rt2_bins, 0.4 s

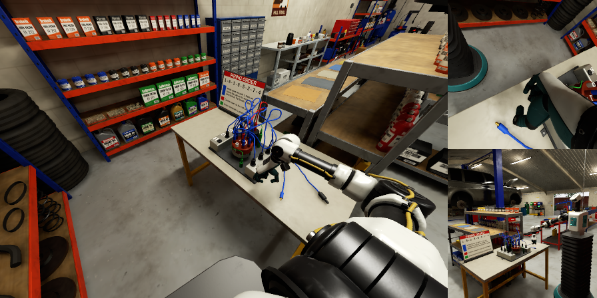R 335 -437 120, -28 -16 -95, 64 70 -31, 18, tips 17 24 106, 17 70 108, 6 44 74, -10 40 66, -22 39 60. Base. Head -30 42. Camera 63 -48 725, 64 -37 -67, -50 -87 0

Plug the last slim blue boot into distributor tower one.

0 103 75 104 173 140 102 206 128 128 128 128 128 128 128 128 128 128 128 128 128 128 128 128 128 128 128 128
